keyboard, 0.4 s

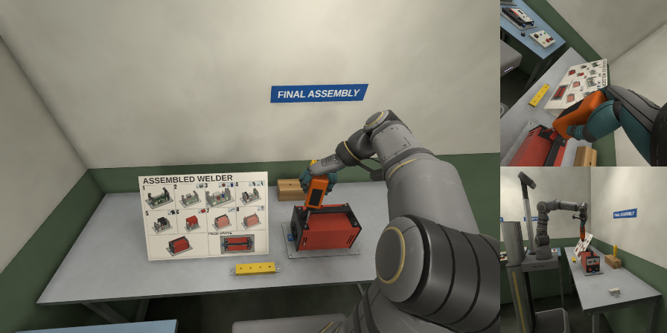R 180 407 390, 2 100 0, -98 2 17, 36, tips 15 16 105, 17 65 105, 4 64 106. Base. Camera 715, 0 64 77, 100 0 0

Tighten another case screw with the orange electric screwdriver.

> a1 x15
